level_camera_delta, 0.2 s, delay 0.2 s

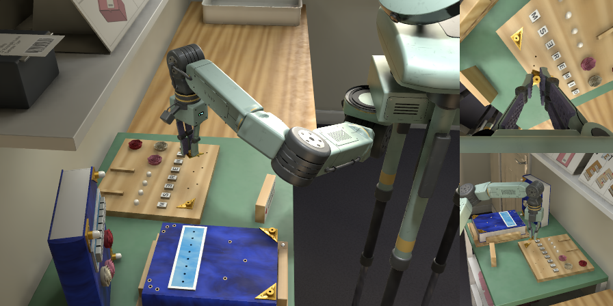R -106 725 1036, 0 100 0, -75 0 66, 12. Base. Camera 867, 0 58 81, 100 1 0

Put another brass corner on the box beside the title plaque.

R488497442500574500488 B500500500
